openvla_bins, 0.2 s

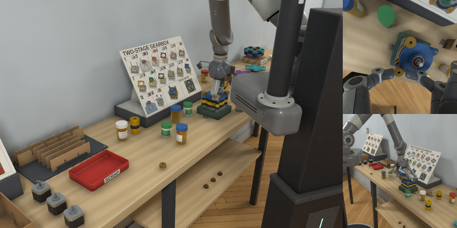R 214 -83 1408, 3 85 52, 39 -49 78, 24, tips 0 -25 158, 30 124 157, 0 23 160, -30 124 158. Base. Camera 647, 1 -90 -44

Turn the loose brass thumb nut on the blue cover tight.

128 128 128 128 123 126 41 128 128 128 128 128 128 128 128 128 128 128 128 128 128 128
